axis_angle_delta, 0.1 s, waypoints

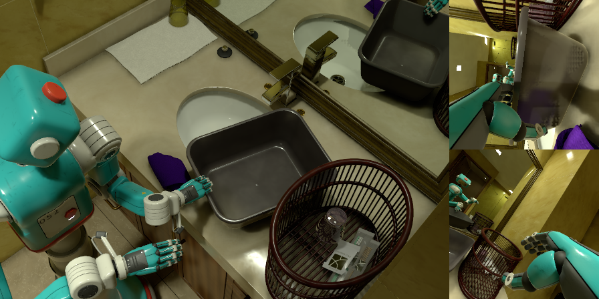R 334 104 1124, 7 76 -65, 50 54 68, 45, tips 10 3 82, 14 59 83, 3 59 83, -8 59 80, -18 61 71. L 189 317 901, -32 51 -80, -39 -84 -38, 46, tips 10 -3 82, 14 -59 83, 3 -59 83, -8 -59 80, -19 -61 71. Camera 675 -109 2050, -39 41 -83, 68 73 4

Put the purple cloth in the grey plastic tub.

right position: 0.0 0.0 0.0; gripper: 4.5; thumb: 0.0 0.0 0.0; index: 0.0 0.0 0.0; middle: 0.0 0.0 0.0; ring: 0.0 0.0 0.0; little: -0.1 0.0 0.0
left position: -0.3 -1.5 0.3; rotation: 0.18 -0.50 0.85 2.8; gripper: 4.6; thumb: 0.0 0.0 0.0; index: 0.0 0.2 0.0; middle: 0.0 0.0 0.0; ring: 0.0 0.0 0.0; little: 0.0 0.0 0.0
